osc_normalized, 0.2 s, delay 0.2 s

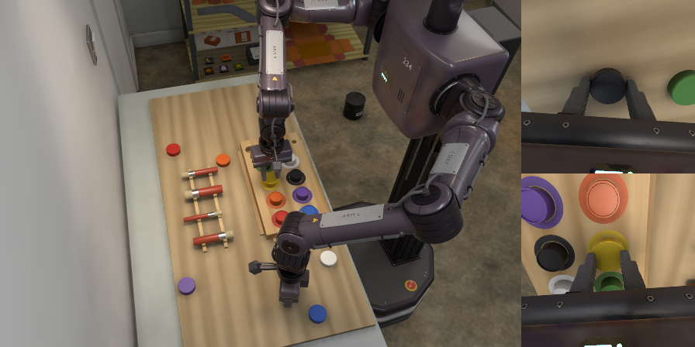R 451 -30 77, 0 0 -100, 100 -8 0, 30. L 519 318 26, 0 0 -100, -40 -91 0, 44. Base. Camera 758 803 1204, -20 -59 -78, -95 31 0

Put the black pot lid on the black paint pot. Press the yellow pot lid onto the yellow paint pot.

[0.006, 0.003, 0.052, 0.000, 0.000, 0.000, 0.45, 0.001, -0.005, 0.040, 0.000, 0.000, 0.000, 0.37, 0.000, 0.000, 0.000]
